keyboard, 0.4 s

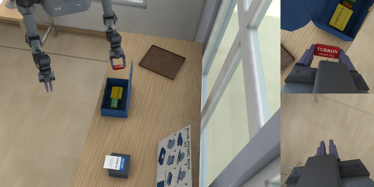R -529 1412 999, 3 93 -37, -94 -10 -32, 15. L -90 1413 1214, 13 92 -36, -98 7 -19, 74. Base. Camera 2324, 4 82 57, 100 -4 0

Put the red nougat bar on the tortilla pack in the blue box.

L> a7 f2 s90 i6 e10 j3 x3
